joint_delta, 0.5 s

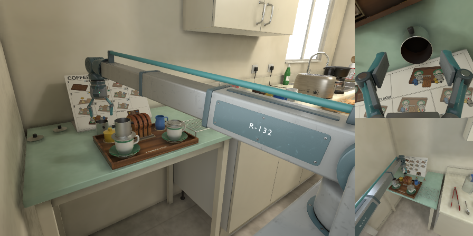R joints -12 96 241 241 0 -96 -149, 964 200 102, -1 0 -100, 32 95 0, 76. Torso joints 616. Base. Camera 20 427 398, 77 -55 -33, -58 -82 1

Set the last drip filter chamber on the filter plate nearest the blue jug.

R501489504504501514475500 B500500500
